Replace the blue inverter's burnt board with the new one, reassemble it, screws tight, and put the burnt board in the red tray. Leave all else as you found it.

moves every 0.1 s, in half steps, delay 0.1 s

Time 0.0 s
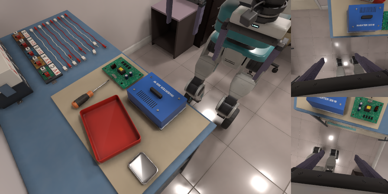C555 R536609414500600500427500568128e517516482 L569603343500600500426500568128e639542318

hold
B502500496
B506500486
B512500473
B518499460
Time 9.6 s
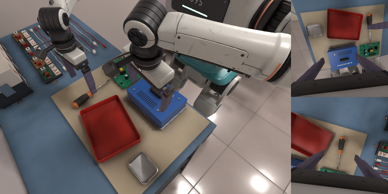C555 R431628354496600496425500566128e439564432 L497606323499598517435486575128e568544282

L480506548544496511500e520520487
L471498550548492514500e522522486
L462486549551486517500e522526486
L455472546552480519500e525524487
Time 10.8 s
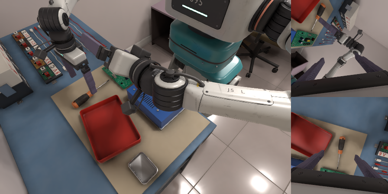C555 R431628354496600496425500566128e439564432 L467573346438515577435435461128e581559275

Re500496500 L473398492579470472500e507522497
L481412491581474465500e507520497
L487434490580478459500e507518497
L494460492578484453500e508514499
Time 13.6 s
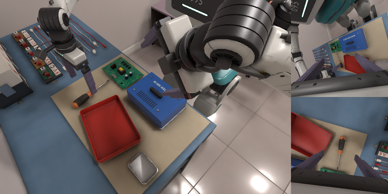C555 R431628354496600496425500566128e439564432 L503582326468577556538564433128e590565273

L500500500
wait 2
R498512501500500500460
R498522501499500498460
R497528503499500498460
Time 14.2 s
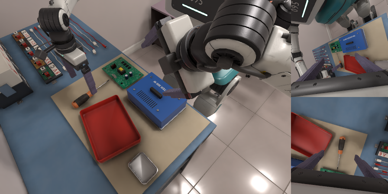C555 R431629354496600496425500566128e439564432 L504582326468577556538564433128e590565273

R497528503
R497528503500502500460
R496530502500502500460
R496530502500500500460
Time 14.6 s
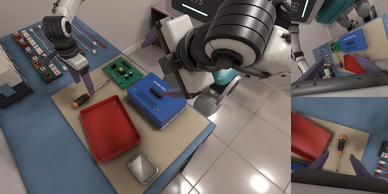C555 R430635355497600496426501567088e439567433 L503582326468577556538564433128e590565273

R498530501500500500467
R499538503
R500546500
R500544500
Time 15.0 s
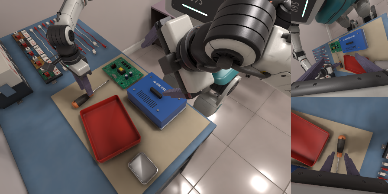C555 R430642355497600496426500567041e439571433 L503582326468577556538564433128e590565273

R500536500e500508496
R500522500
hold
hold
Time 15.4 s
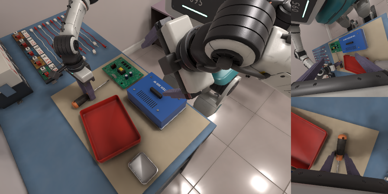C555 R430651355497600496426500567041e439573432 L503582326468577556538564433128e590565273

R500498500500500500460
R500500500
hold
hold
hold
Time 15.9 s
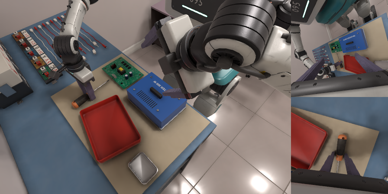C555 R430651355497600496426501567033e439573432 L503582326468577556538564433128e590565273

hold
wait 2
R500482500
R502462499498498501500
R510440498497494503500
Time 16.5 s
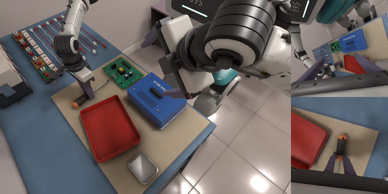C555 R430650355497600496426501567027e439573432 L503582326468577556538564433128e590565273

R520428496493488505500
R533426490491480508500
R545436487487474510500
R551446487484472509500
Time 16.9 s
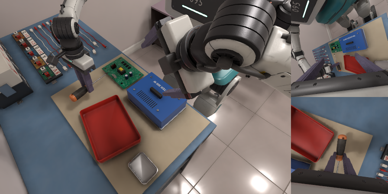C555 R434635354493599490420500560027e438567436 L503582326468577556538564433128e590565273

R551454487483470507500
R550462485483470507500e500486524
R552466484483470507500e500488520
R553470486483470505500e501494517
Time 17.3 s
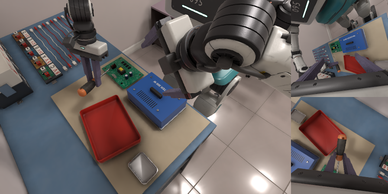C555 R444625351490597477409500542027e438564441 L503582326468577556538564433128e590565273

R553472486480470504500
R553474486480472504500
R555474485481472502500
R556474484481470502500
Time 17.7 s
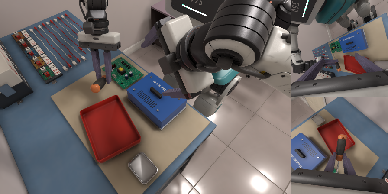C555 R456618348492592461402500521027e438564446 L503582326468577556538564433128e590565273

R557476486480470500500
R555478487480470500500
R555478487481470497500
R557478486481470497500
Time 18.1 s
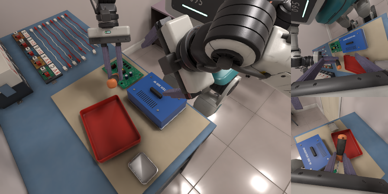C555 R470612344502584446400500495027e439565449 L503582326468577556538564433128e590565273

R558480488481470495500
R558480488481470495500
R558482488482472495500e500506504
R559482490483472492500
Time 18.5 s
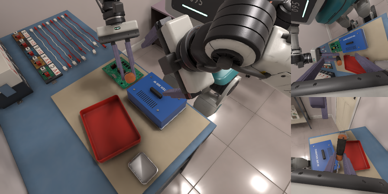C555 R482608341518575436404500472027e439568451 L503582326468577556538564433128e590565273

R555482491483472492500
R541488493486478493500
R529492496491486495500
R514496498495492498500
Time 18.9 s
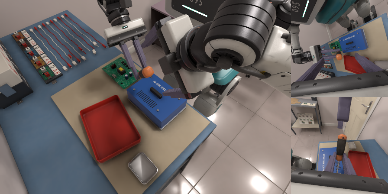C555 R494604339535566433411500454027e439571451 L503582326468577556538564433128e590565273

R506498499
hold
hold
L497510508500500500460
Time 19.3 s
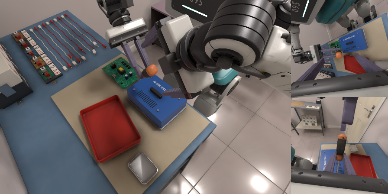C555 R496604339538564433413500451027e439572451 L503582326468577556538564433128e590565273

L491522519500500500460
L485536531500500500460
L481546537e489512500
L480552539
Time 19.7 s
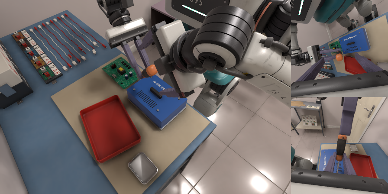C555 R496604339538564433413500451027e439572451 L501588331468577556538564433122e588567273

L479550537498500501460
L482540530498500501468
L489526520
L495514509
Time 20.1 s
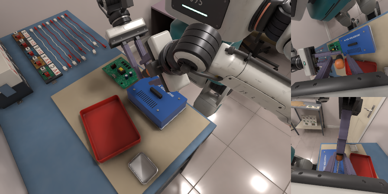C555 R496604339538564433413500451027e439572451 L497598338469577555538563433058e584570274

hold
hold
L500498500500500500460
L500498500500500500460
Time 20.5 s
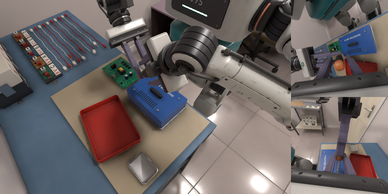C555 R496604339538564433413500451027e439572451 L497599339468577555538564433048e584571274

L500500500500500500463
hold
hold
hold
R500500500500500500535
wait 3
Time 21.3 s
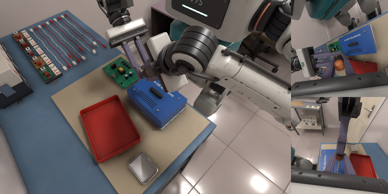C555 R496604339538564433413500451027e439572451 L497599339468577555538564433029e584571274

hold
hold
R494494507502500499540
R487484521502500499540
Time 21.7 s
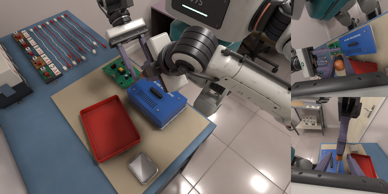C555 R496604339538564433413500451062e439572451 L497599339468577555538564433029e584571274

R474484542503496503540
R461496565510492509526
R448512581516488513500 L498496501497500499500
R442530588522484515500 L494494502492500497500
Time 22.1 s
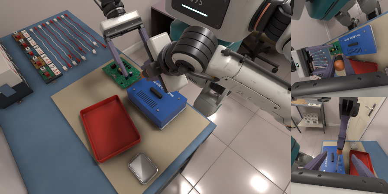C555 R490601348538568437414499448102e441570460 L497599339468577555538564433029e584571274

R440540592524484516500 L488490507486502493500
R440544592525484517500 L482484514477502488500
R447538580522484515500 L479482518472504486500
R460528559517488510500 L478484518469504485500e422438532
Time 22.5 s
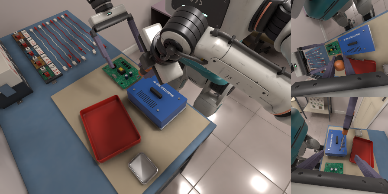C555 R479608365536580451420499440128e445569472 L495598340472583549540556428029e575565276

R476516535512494508500 L478486520471504484500e421434543
R491506515e500492504 L478488520471504484500
L476490521469504485500
L477492523470504487500
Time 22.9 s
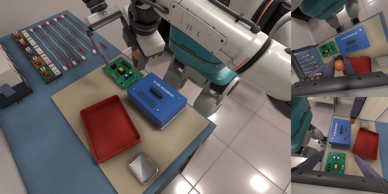C555 R472613377533587463425501434128e446569475 L489594345486595526543530415029e557551285

L478496520473504488500
L480498513475504487500
L483500505481504491500
L488500498489504496500
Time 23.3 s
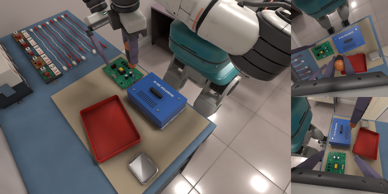C555 R472613377533587463425501434128e446568475 L485593349498600505542506409029e543543299

L493500494497504499500
hold
hold
hold
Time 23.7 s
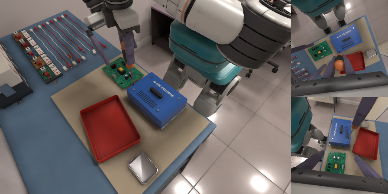C555 R472613377533587463425501434128e446568475 L483593349500600501540501408029e540542303

hold
hold
L500500500500530500500
L500504500500556500500
L500522500499554498500e497514497
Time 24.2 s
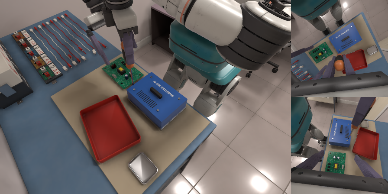C555 R472613377533587463425501434128e446568475 L483593349500600501525501403029e540542302

L501540502499540498500
L501536502500520500500
L500522500501498502500
L500510500500454500500
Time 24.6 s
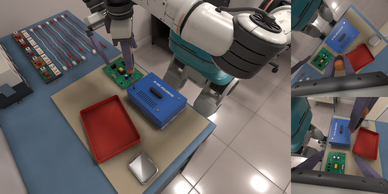C555 R472613377533587463425501434128e446568475 L483600349500600500501500400029e539546301

L500508500500412500500e504490500
L500508500502394499500e506484499
L500508500502390499500e506486499
L501506502500390500500e505484502
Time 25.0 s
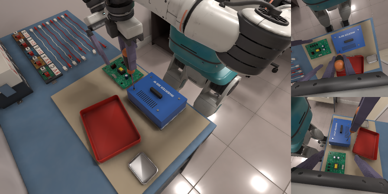C555 R472613377533587463425500434128e446568475 L483600349500600501561501421029e540544301

L501506502500388500500
L500506500502388499500e506482504
L500506500502390499500
L500506500501390497500
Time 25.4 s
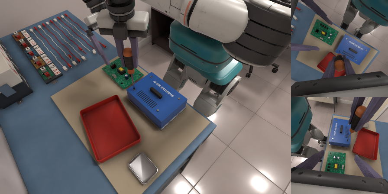C555 R472613377533587463425500434128e446568475 L483600349499600500600501492029e542540302

L500506500501390497500e505478507
L503506501502388499500
L503506501502388499500
L501506502501390497500e506476513
